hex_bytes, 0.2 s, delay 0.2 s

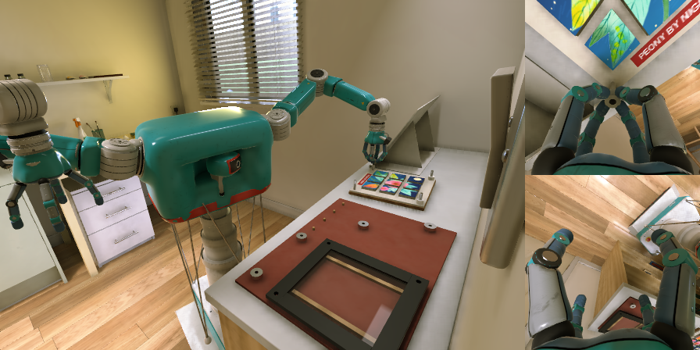R -422 239 462, 0 100 0, 84 0 55, 120, tips 0 -67 123, 66 0 123, 0 66 123, -66 0 123. L 436 406 1053, 0 100 0, -62 0 -78, 14, tips 0 14 122, 14 0 122, 0 -14 123, -14 0 122. Base. Camera 472, -3 38 92, 100 8 0

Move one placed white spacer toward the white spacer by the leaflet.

8008008008008008000BC8008008008008008008008008008008008008038008D2800800800FFF800800800800800800800800800800800800800800800
